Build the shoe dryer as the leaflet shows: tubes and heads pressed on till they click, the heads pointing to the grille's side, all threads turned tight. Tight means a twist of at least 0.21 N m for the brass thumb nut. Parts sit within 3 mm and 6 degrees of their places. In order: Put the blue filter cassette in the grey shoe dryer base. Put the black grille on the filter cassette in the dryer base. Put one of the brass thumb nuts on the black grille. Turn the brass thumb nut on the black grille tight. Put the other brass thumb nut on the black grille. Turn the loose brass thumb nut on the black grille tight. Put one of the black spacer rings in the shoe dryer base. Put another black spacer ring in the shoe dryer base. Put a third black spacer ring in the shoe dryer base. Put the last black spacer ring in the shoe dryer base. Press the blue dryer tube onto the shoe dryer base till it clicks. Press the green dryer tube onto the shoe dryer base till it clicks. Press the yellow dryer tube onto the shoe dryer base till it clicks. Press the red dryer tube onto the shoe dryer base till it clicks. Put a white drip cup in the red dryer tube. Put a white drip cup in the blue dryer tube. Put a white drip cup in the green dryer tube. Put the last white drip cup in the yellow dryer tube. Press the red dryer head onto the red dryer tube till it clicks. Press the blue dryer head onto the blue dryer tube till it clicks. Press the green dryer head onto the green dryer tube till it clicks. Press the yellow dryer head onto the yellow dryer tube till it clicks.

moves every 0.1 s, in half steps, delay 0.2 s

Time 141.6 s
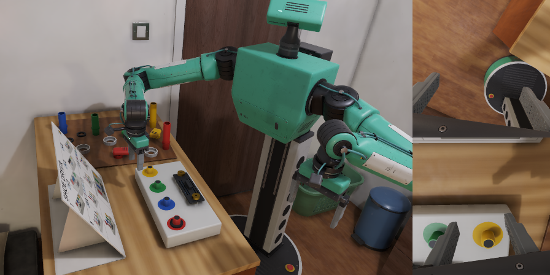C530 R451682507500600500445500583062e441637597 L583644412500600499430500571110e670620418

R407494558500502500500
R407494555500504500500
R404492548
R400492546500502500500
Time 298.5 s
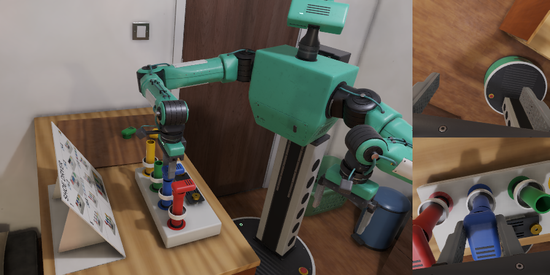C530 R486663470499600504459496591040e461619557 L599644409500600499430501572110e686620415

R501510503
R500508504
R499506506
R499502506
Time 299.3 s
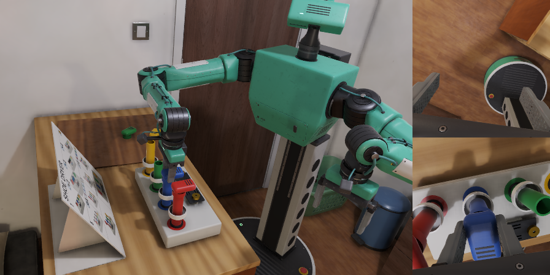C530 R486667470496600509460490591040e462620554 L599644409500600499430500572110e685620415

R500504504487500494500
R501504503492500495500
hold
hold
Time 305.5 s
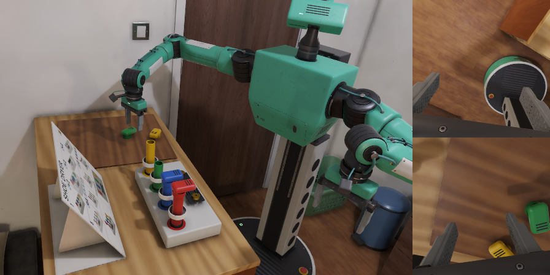C530 R440680572501600500424501566066e476611656 L599644409500600499430501572110e685621415

R464542584500490500500
R469536568500492500500
R478528550500494500500
R490514527
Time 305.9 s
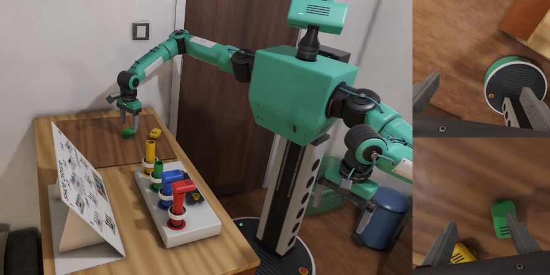C530 R431690591500600500419500559066e483607663 L599644409500600499430501572110e685621415

hold
hold
hold
hold
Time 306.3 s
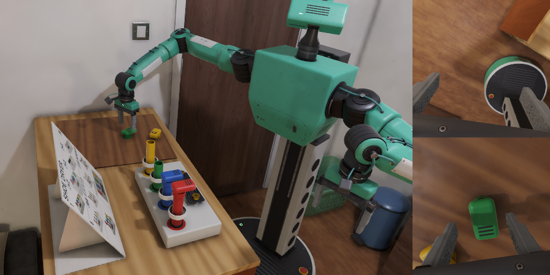C530 R428694598501600500418501557066e484606665 L598644409500600499430501572110e685621415

hold
R504496498
hold
hold
hold
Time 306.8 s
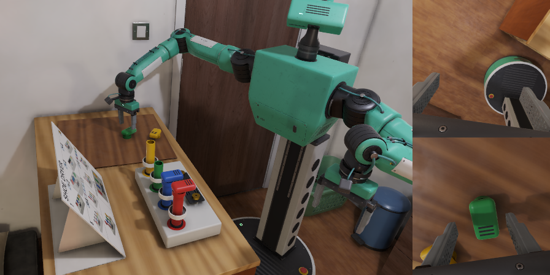C530 R428694598500600500418500557066e484606665 L599644409500600499430501572110e685621415

R496522502500498500500
R493546503
R496550502
R502538501
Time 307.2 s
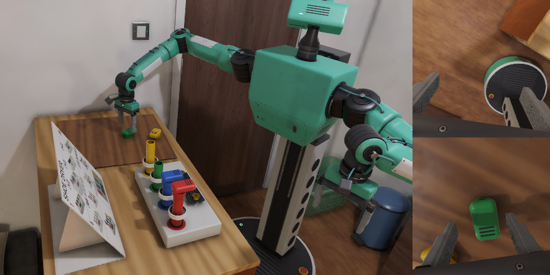C530 R427695598500600500417500556066e483607664 L599644409500600499430501572110e685621415

R503522502
R503508502
R502502501
hold
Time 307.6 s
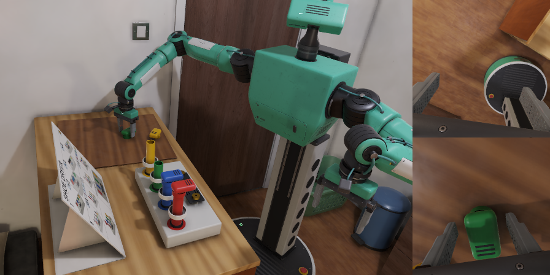C530 R427704598501600500417500556066e481609662 L598644409500600499430501572110e685621415

hold
R502498501500500500460
R503496499500500500460
R503496499499500502460
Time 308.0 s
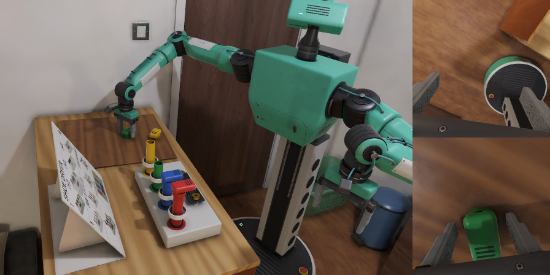C530 R427705598500600500417500556066e481609662 L599644409500600499430501572110e685621415

R502498501499500502460
R502498501500500500490
R502498501500500500490
R502498501500500500490
R502498501
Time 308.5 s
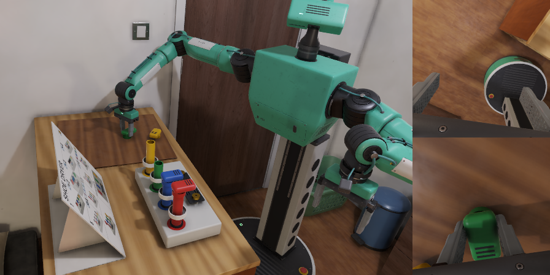C530 R427705598500600500417500556040e481609662 L599644409500600499430501572110e685621415

hold
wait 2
R506476490
R512452477500502500500
R524442454502508501500
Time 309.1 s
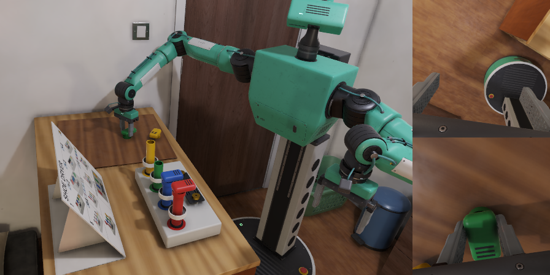C530 R427705598500600500417500556040e481609662 L599644409500600499430501572110e685621415

R534446434502512501500
R537446422500512500500
R538446420500512500500
R538448420500512500500e471512468
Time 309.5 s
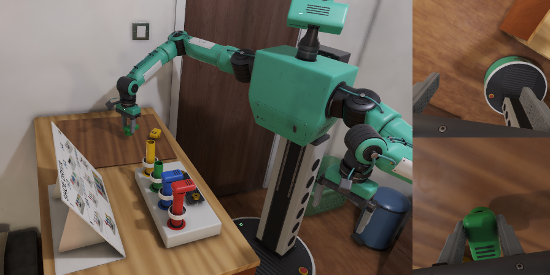C530 R431694588500600500420499560040e480609661 L599644409500600499430501572110e685621415

R538446420500512500500e466508460
R538446420500512500500
R540448421499512502500
R540448421500512500500
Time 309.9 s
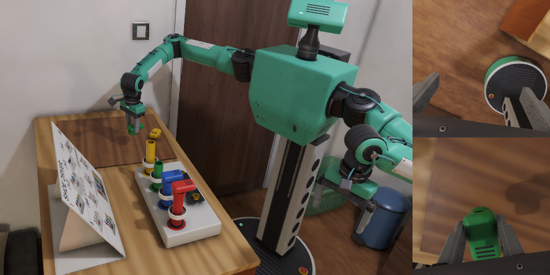C530 R440683570500600500426500567040e475611654 L599644409500600499430501572110e685620415

R538446420500512500500
R538446420500512500500
R538448420500512500500
R538446420499512502500e465502421
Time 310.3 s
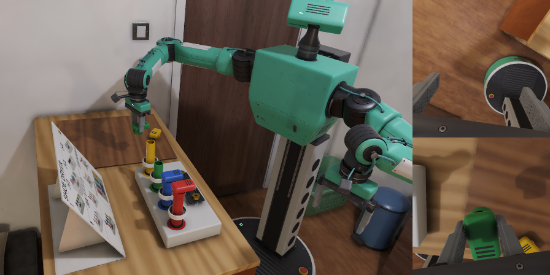C530 R448671552500600500433500574040e467614643 L599644409500600499430501572110e685620415

R538448420499512502500e467496418
R540450421500512500500e469494414
R540456421500512500500
R540472417500512500500
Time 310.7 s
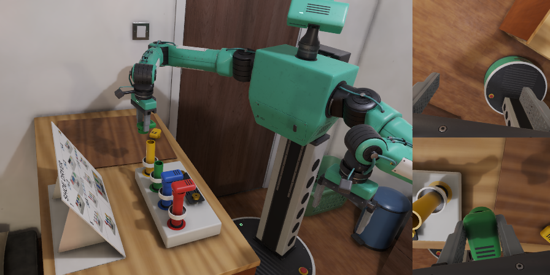C530 R456660534500600500440500580040e460614627 L599644409500600499430501572110e685620415

R541490412499514502500
R542498411497514501500
R544504412498514499500
R541520420498512499500
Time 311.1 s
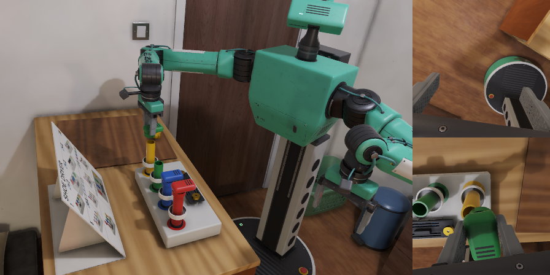C530 R465654515500600501448499586040e455614606 L599644409500600499430501572110e685621415

R535536432499510502500e502512428
R526538448499508502500e505514444
R518530464498506499500
R511518483
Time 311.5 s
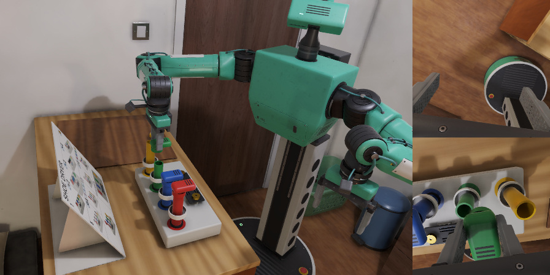C530 R474658497500600501457500590040e454617587 L599644409500600499430501572110e685621415

hold
R501498503499500502500
hold
hold
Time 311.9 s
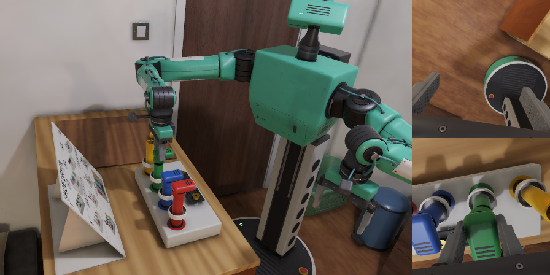C530 R476663492500600500459500591040e455619582 L599644409500600499430501572110e685621415

hold
hold
R499498506
hold
hold
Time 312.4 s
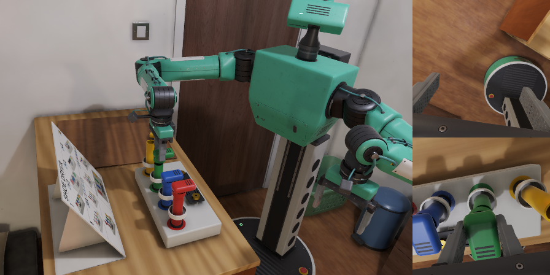C530 R476663492500600500459500591040e455619582 L599644409500600499430501572110e685621415

R500500504
hold
hold
R500502500508500503500
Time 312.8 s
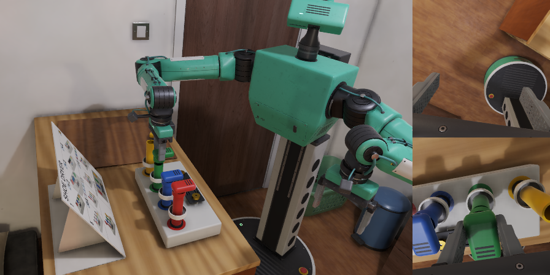C530 R476663492500600500459500591040e455619582 L599644409500600499430501572110e685621415

R499508497513502506500
R499512497513502506500
R500512500508500505500
R501510503
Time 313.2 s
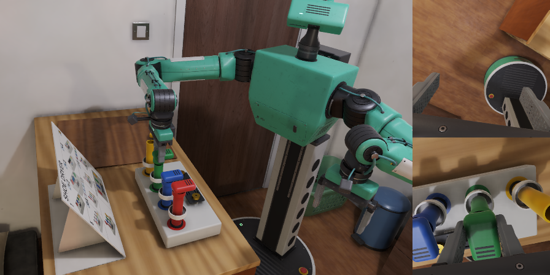C530 R476664492497600506460493591040e455619579 L599644409500600499430501572110e685621415

R502508504
R501504506
R499502506
R497500508
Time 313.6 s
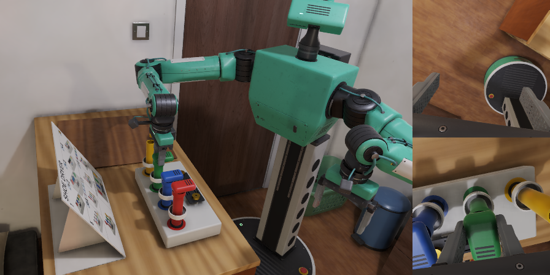C530 R476667492496600509460490591040e456620577 L599644409500600499430501572110e685621415

R497502508
R497504508495500497500
R497504508489500495500
R499506506489500495500
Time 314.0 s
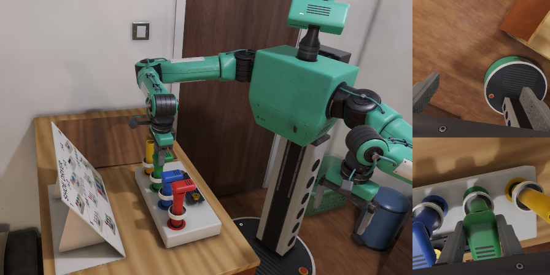C530 R476667492496600508460492591040e456620578 L599644409500600499430500572110e685621415

R499506506493500496500
R500506504497500498500
hold
hold
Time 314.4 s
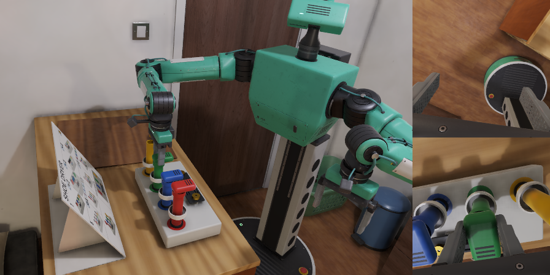C530 R475667492500600500460500592040e455622582 L599644409500600499430500572110e685621415

R500508504
R500514504
R500520504
R500526504
R500528504
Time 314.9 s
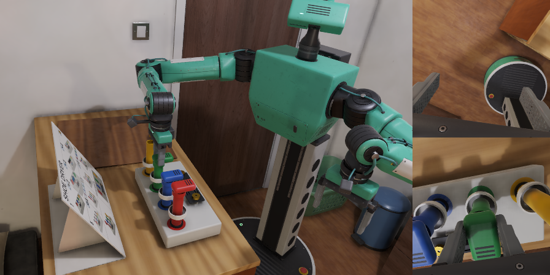C530 R475668492500600500460500592040e455622583 L599644409500600499430500572110e685621415

R500534504
R500536504
R500534504
R500532504
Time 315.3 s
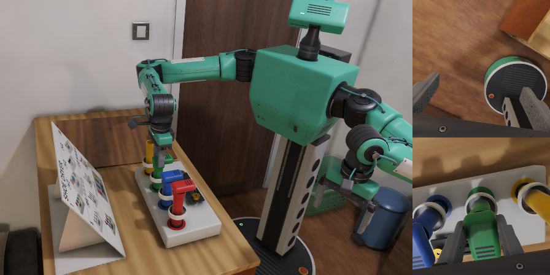C530 R475670492499600499460500592040e455623583 L599644409500600499430500572110e685621415

hold
hold
R500516504
R500502504
R500498504
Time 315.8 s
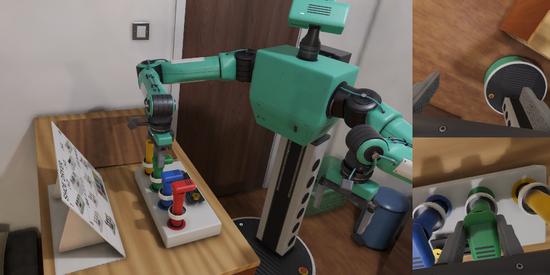C530 R475670492500600499460501591040e455623583 L599644409500600499430500572110e685621415

R500494504
hold
hold
hold
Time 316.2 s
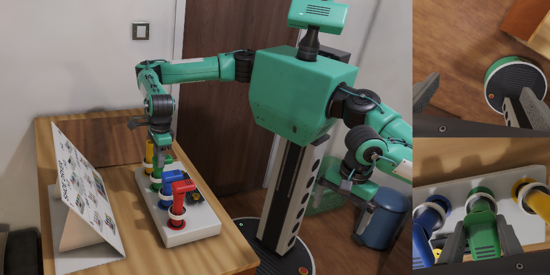C530 R475670492500600500460500591040e455623583 L599644409500600499430501572110e685621415

hold
R500494504500500500516
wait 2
R501500503502500501500
hold
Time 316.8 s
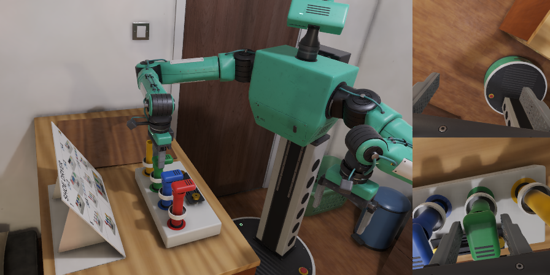C530 R475669492500600499460501592056e455623583 L599644409500600499430500572110e685620415

hold
hold
hold
R501470506e498480496
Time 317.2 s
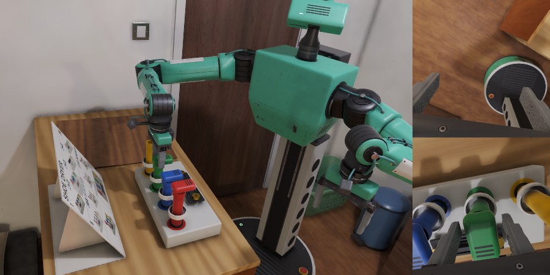C530 R475669492500600500460500592056e455623583 L599644409500600499430501572110e685621415

R500444512500498500500
R495444530500494500500
R493462552500488500510
R489478581500482500500
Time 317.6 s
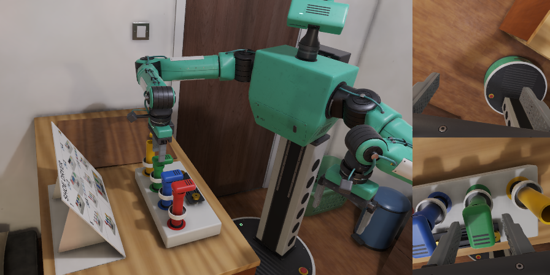C530 R475662494500600500459500591056e455619583 L599644409500600499430500572110e685620415

R487492600498476499500
R486508609499474497500
R487522607501476498500
R487532603503476499500
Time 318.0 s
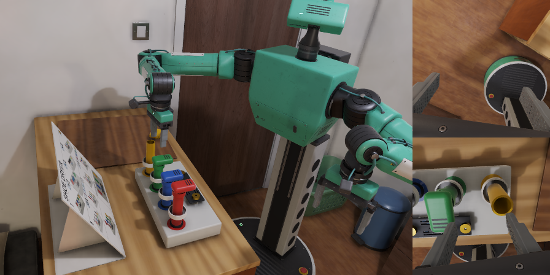C530 R473658509499600499448500585066e454617599 L599644409500600499430500572110e685621415

R488536601501476498500
R488538601501476498500
R490538602500476500500
R488538601500476500500
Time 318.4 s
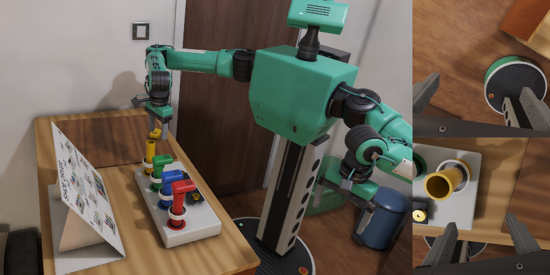C530 R470665534500600500431500572066e459617624 L599644409500600499430500572110e685621415

R488536601500478500500
R488538601501478498500
R489538600501476498500
R489536600500476500500
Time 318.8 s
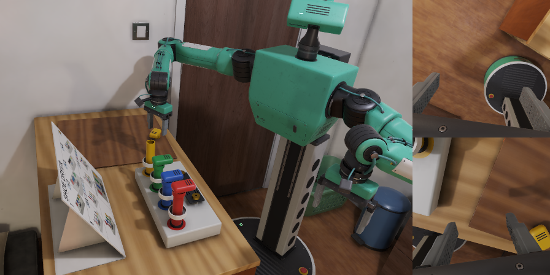C530 R467674557500600500419500559066e470614647 L599644409500600499430501572110e685621415

R488536601500476500500
R489538600500476500500
R489536597500476500500e560466552
R489536597501478498500e559470549
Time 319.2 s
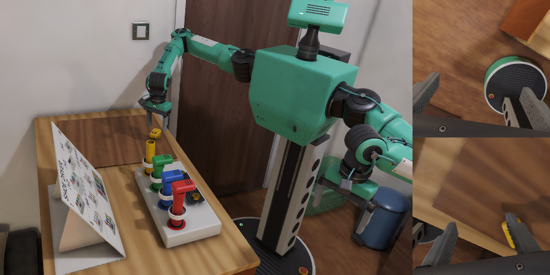C530 R464683579500600500410500543066e484606665 L599644409500600499430501572110e685621415

R489534592500478500500
R492530573500482500500
R495526553500488500500
R498514529500494500500
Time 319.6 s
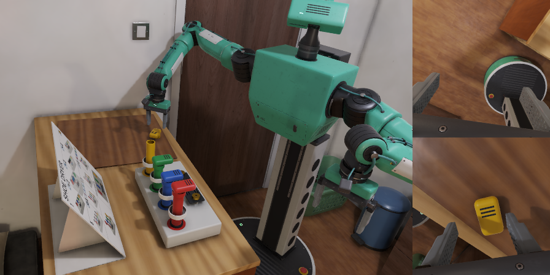C530 R461691599500600500404500527066e497598675 L599644409500600499430501572110e685621415

R501502510500498500500
hold
hold
hold
hold
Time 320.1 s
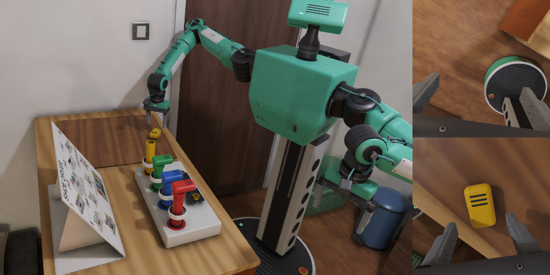C530 R461694604500600500403500523066e500596677 L599644409500600499430501572110e685621415

R501500498
hold
R503498499
hold
hold
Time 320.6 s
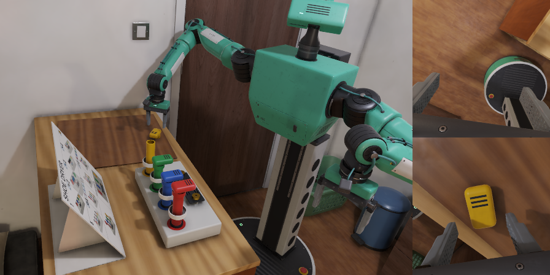C530 R461694604500600500403500523066e500596677 L599644409500600499430501572110e685621415

hold
R500524504
R500546507500498500500
R500548504
R501538503
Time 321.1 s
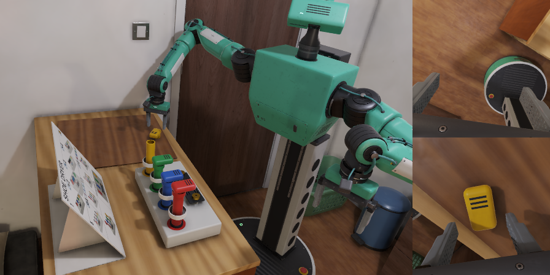C530 R460697604500600500403500523066e499596676 L599644409500600499430501572110e685621415

R502524501
R502510501
hold
hold
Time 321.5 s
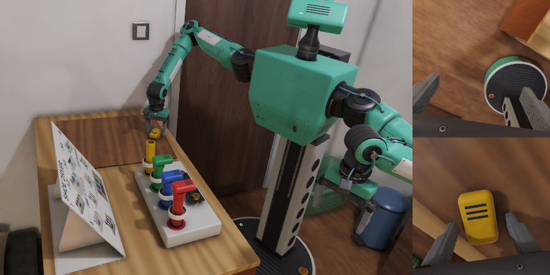C530 R460705605500600500402500522066e495598674 L599644409500600499430501572110e685621415

R502498501500500500460
R502498501500500500460
R502498501500500500460
R502498501500500500460
R502498501500500500490
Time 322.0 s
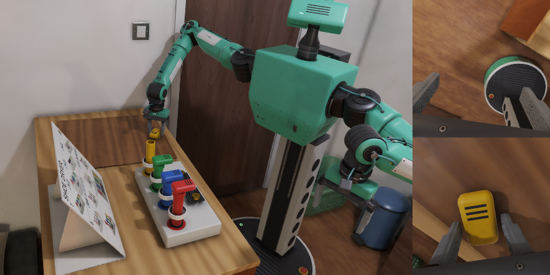C530 R460705605500600500402500522042e495598674 L599644409500600499430501572110e685621415

R502498501500500500490
R502498501500500500490
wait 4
R503474488499492502500
R503452473499482502500
R505450463500472500500
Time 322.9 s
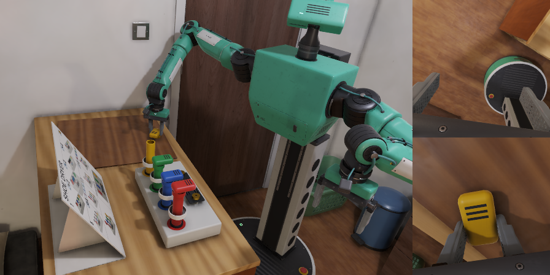C530 R460704605500600500402500522040e495598674 L599644409500600499430501572110e685621415

R505458454501466498500
R504464448500464500500
R502466447500462500500
R505466447500462500500
